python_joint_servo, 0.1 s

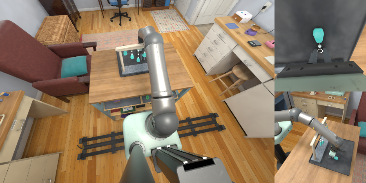R joints 2 63 -2 57 1 73 -5, 677 -36 22, -22 -1 -98, 3 -100 0, 20. Torso joints 577. Camera -5 139 688, 44 -8 -89, -17 -98 0
arm.servo_j([0.032, 1.100, -0.038, 0.994, 0.013, 1.270, -0.089])
arm.gripper.move(0.020)
torso.move(0.577)

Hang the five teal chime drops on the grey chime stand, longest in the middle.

arm.servo_j([0.033, 1.073, -0.038, 0.975, 0.012, 1.315, -0.089])
arm.gripper.move(0.018)
